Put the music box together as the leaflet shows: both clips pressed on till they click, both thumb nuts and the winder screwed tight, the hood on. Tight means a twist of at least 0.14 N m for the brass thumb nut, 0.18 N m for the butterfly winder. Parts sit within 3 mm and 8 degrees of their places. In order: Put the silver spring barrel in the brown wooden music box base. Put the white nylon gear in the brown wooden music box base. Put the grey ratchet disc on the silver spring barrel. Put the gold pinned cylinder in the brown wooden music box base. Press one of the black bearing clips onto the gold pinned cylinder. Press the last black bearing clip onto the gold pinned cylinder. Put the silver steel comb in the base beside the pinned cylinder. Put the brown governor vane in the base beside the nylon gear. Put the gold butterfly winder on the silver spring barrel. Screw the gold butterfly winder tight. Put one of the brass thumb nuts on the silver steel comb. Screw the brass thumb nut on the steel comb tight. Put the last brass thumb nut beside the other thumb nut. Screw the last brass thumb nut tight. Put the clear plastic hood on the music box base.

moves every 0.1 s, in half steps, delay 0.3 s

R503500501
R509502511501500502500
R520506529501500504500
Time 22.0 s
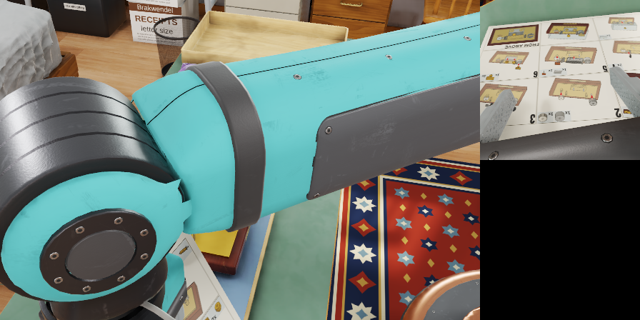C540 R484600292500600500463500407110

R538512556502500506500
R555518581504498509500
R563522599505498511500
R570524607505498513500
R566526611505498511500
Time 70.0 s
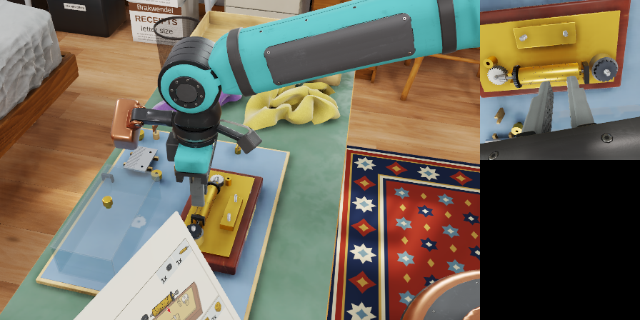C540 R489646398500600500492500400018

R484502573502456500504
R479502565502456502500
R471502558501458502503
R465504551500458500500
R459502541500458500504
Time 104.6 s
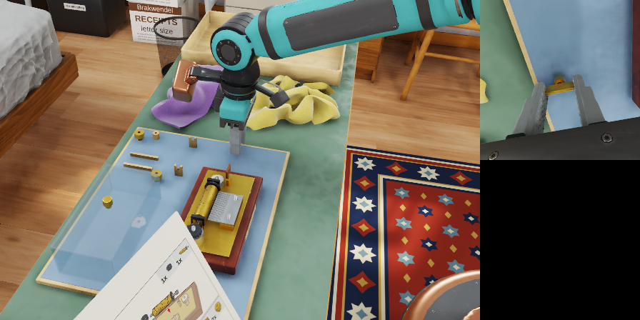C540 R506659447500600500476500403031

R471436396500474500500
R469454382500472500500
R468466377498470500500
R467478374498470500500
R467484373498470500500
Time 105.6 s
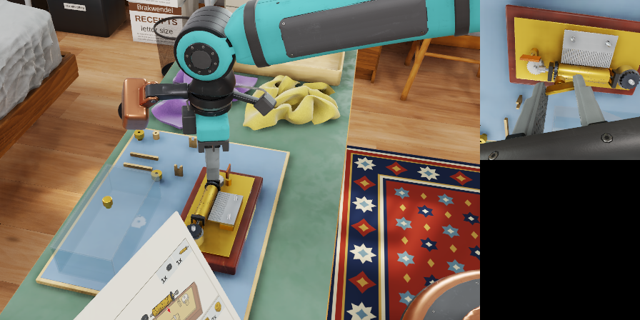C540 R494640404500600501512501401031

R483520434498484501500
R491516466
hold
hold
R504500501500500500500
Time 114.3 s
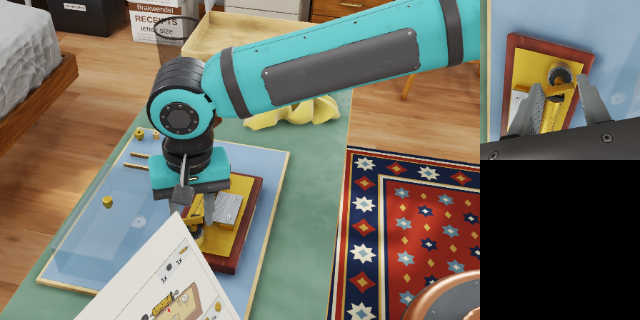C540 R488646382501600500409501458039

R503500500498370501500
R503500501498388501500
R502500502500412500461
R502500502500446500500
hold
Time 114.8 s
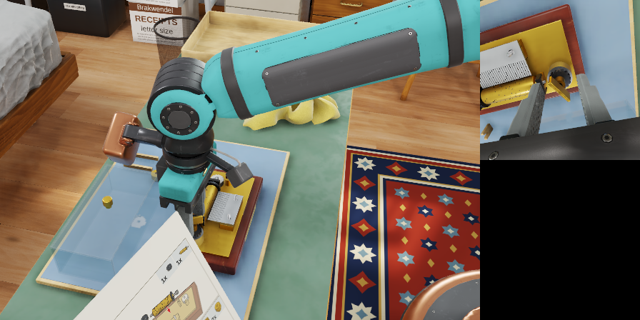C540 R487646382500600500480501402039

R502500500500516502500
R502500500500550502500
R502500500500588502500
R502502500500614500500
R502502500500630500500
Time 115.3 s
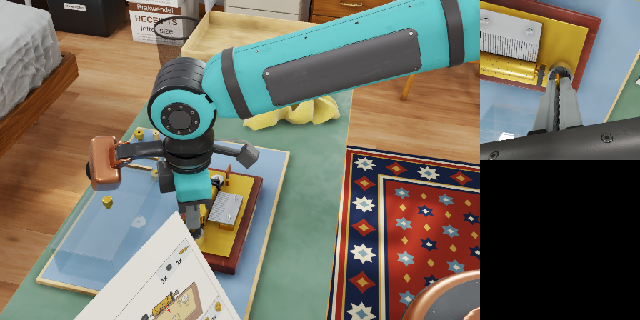C540 R488646382500600501519501402003

R502502501500634500500
R503502501500634500500
R503502500500634500500
R503502500501634498500
R503502499501634498500
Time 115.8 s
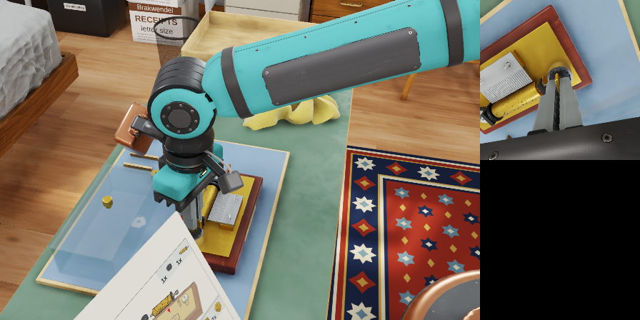C540 R488647382500600500439500420003

R502502501501634498500
R502502500500634500500
R502502500500634500500
R503502501500634500500
R503502501499634498500
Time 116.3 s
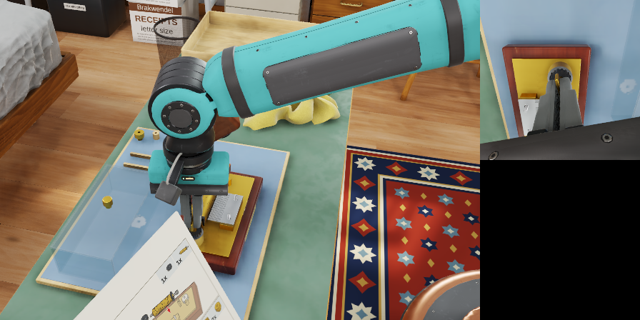C540 R488647382500600500401500512003

R503502500499626499500
R503502500498588499500
R502502501500544500500
hold
hold
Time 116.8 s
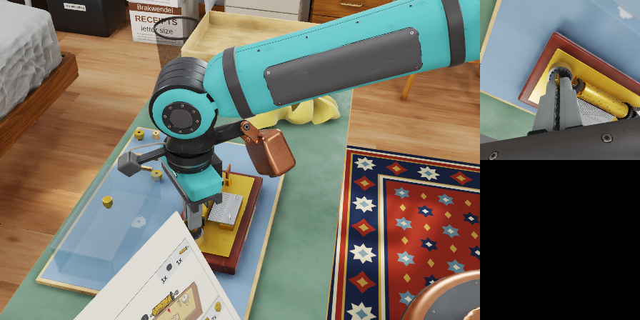C540 R488647382500600500459500591003

hold
R502502500500488500536
R502502500500474500500
R502500500500448500500
R504500501500422500500
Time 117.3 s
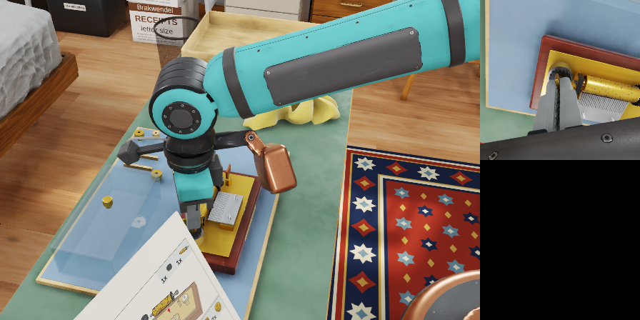C540 R488647382500600500477500597004

R502500501500396500500
R502500501500378500500
R502500501500370500500
R503500500500366500500
R503500501500366500500
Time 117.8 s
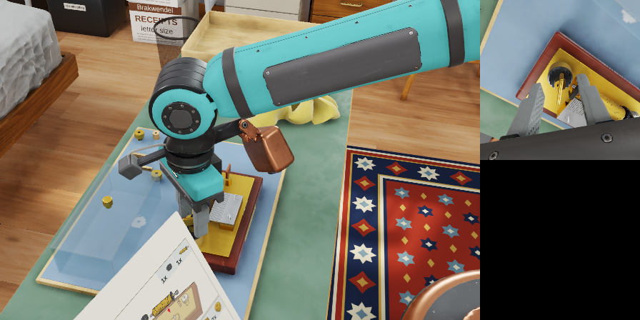C540 R488647382500600500438500578039

R502500499501366502500
R502500500500366502500
R504500501500366502500
R504500501500366500500
R503500502500366500500
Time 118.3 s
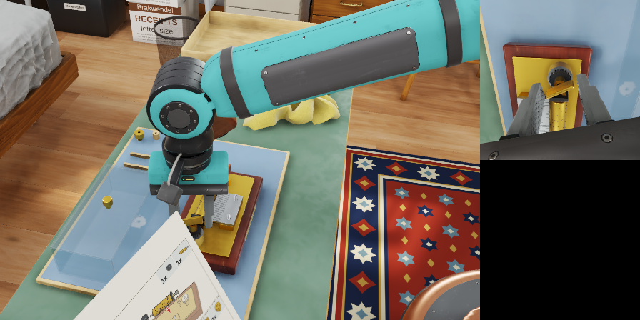C540 R487647382501600500401501488039

R501500501500366500500
R501500502498370501500
R503500501499388503500
R502502500498412502461
R502500500500446502500
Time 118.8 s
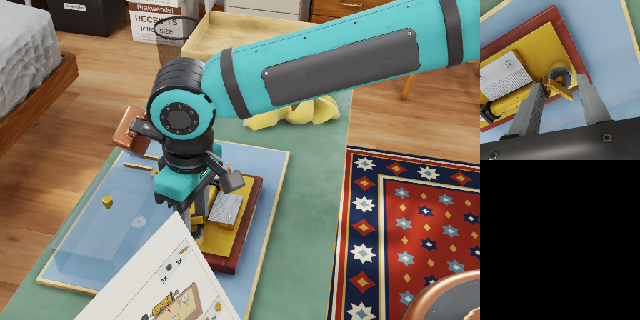C540 R488647382501600500461501408039

R502500500500476500500
R502500500500516500500
R502500500500550500500
R502500500500588500500
R502500500500614500500
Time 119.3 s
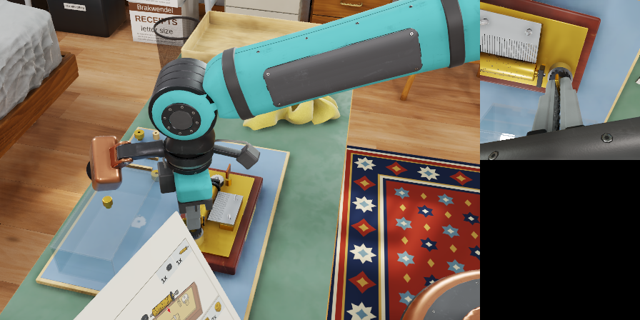C540 R488647382500600501521501402003

R502500502500630500500
R502500501500634500500
R503500501500634500500
R503500500500634500500
R503500500501634498500
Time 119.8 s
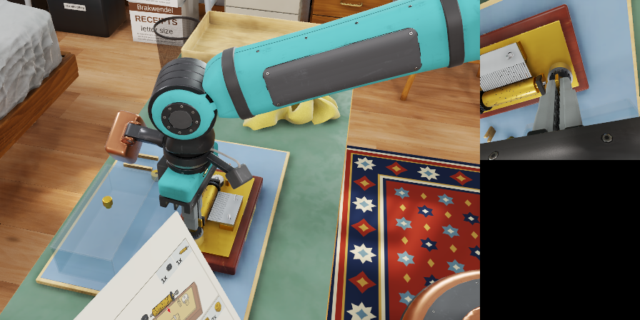C540 R488647382500600500457500410003

R502500501501634498500
R502500501501634498500
R502500500500634500500
R502500502500634500500
R503500501500634500500
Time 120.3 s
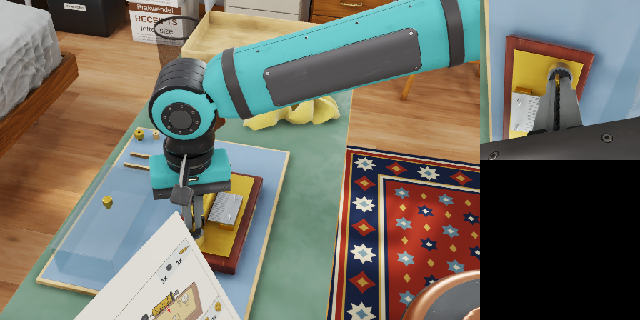C540 R488647382500600500400500491003

R503500501499634498500
R503500500499626499500
R503500500498588499500
R504500502500544500500
hold
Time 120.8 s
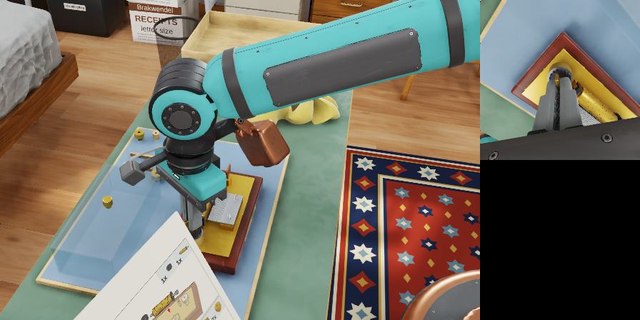C540 R487647382500600500442500581003

hold
hold
R504500501500488500536
R504500501500474500500
R502500500500446500500
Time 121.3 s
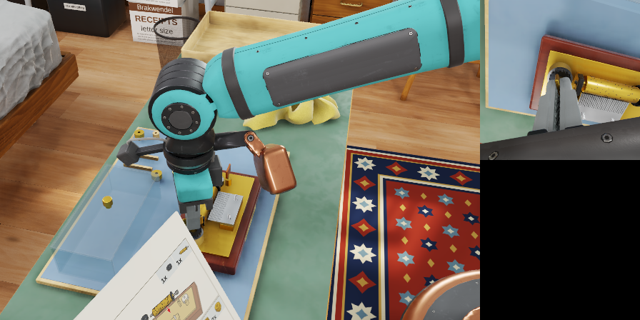C540 R487647382500600500478500597003

R502500501500422500500
R502502501500396500500
R502502501500380500500
R502500501500370500500
R501500502500366500500
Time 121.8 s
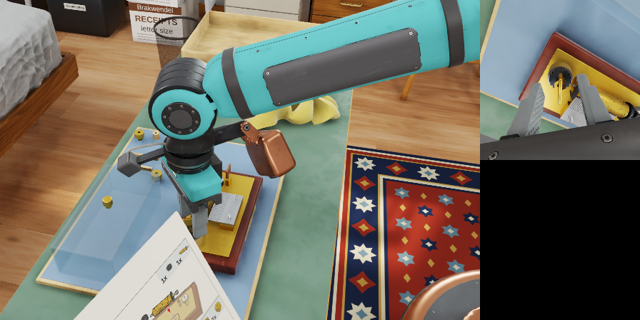C540 R488647382500600500445500584039

R503500501500366500500
R502500499500366500500
R502500500500366502500
R502500500500366502500
R504500501499366502500
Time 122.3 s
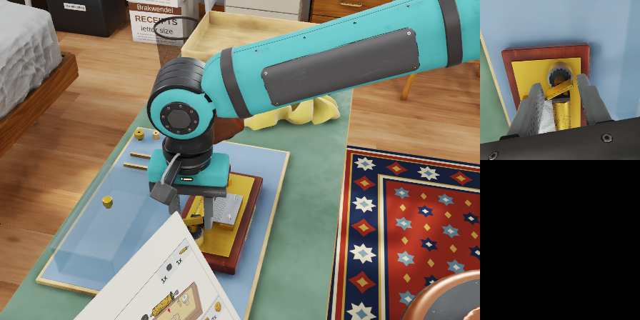C540 R488647382501600500401501488039

R503500502500366500500
R503502500500366500500
R503502500498370501500
R503500501498388501500
R502500502498412502461
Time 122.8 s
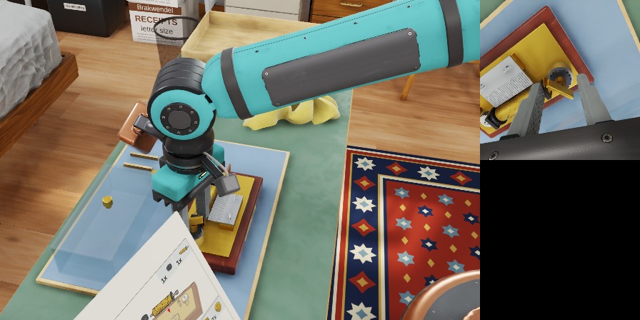C540 R488647382501600500451501413039

R502500500500446502500
R502500500
R502500500500516500500
R502500500500550500500
R502500500500588500500
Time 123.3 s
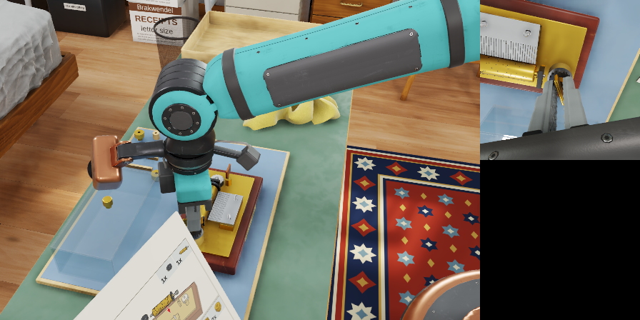C540 R488647382500600501520501402003

R502500500500614500500
R502500502500630500500
R502500501500634500500
R501500502500634500500
R501500502502634499500
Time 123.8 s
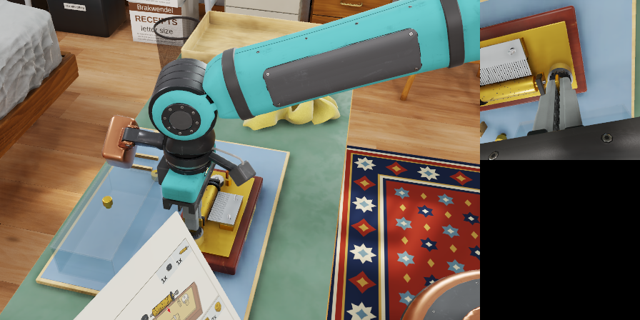C540 R488647382500600500467500406003

R502500501501634498500
R502500501501634498500
R502500501500634500500
R502500502500634500500
R502500502500634500500
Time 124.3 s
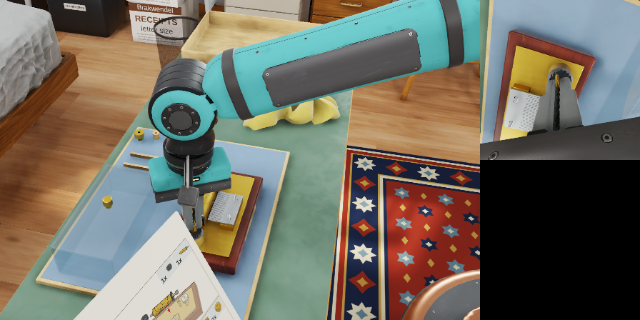C540 R488647382500600500402500481003

R503500501499634498500
R504500502499634498500
R504500502500626500500
R503500502500588500500
R504500502500544500500
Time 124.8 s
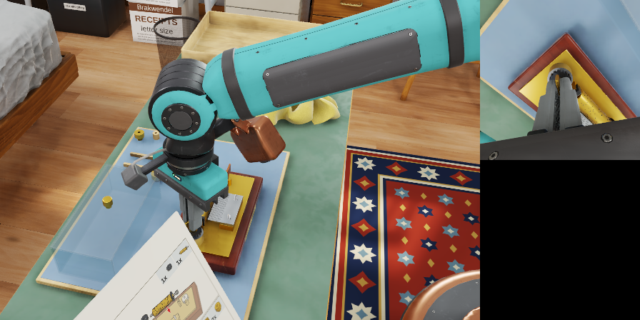C540 R487647382500600500434500575003

hold
R504500501
hold
R504500501500498500536
R504500501500488500500
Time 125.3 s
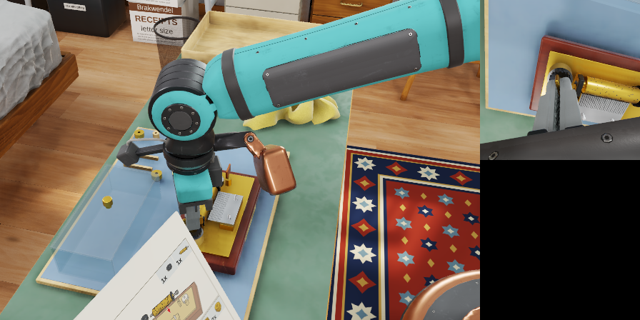C540 R487647382500600500478500598003

R504500501500472500500
R502500500500446500500
R502500501500422500500
R502500501500396500500
R502500501500380500500
R502502501500370500500
